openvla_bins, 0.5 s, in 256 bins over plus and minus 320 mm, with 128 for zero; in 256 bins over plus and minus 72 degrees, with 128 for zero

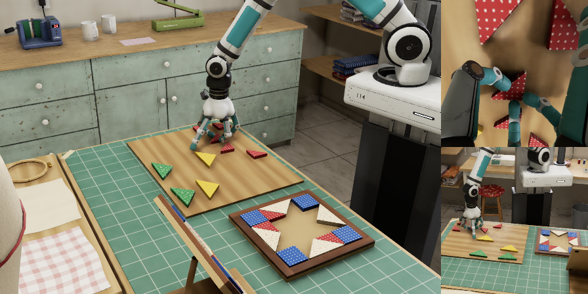R -7 -28 1572, -1 88 47, 91 20 -36, 25, tips 0 -22 132, 111 -36 130, 12 16 133, -12 16 133, -112 -36 130. Base. Camera 727, 1 -88 -47

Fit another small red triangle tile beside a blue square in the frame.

133 119 103 128 127 127 36 128 128 128 126 128 130 128 128 128 128 128 128 130 129 130 128 128 128
